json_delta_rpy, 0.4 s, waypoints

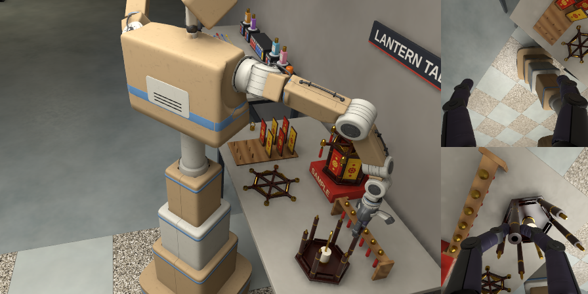R 110 -684 213, -1 0 -100, -98 19 1, 11, tips 0 -14 146, 0 14 146. L 352 280 572, 0 0 -100, 0 -100 0, 126, tips 0 75 146, 0 -74 147. Base. Camera -859 -751 1231, 64 46 -62, 59 -80 2

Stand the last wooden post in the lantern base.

{"right": {"position": {"x": -0.6, "y": 1.2, "z": -57.4}, "rotation": {"roll": -0.2, "pitch": -0.4, "yaw": 0.0}, "grip": 0.00, "thumb": {"thumb_x": 0.0, "thumb_y": 10.1, "thumb_z": -4.0}, "index": {"index_x": 0.0, "index_y": -14.7, "index_z": -6.8}}, "left": {"position": {"x": -0.1, "y": -0.3, "z": 0.0}, "rotation": {"roll": 0.1, "pitch": 0.0, "yaw": 0.0}}, "base": {"forward": -0.2, "left": -0.1, "turn_left": 0.0}}
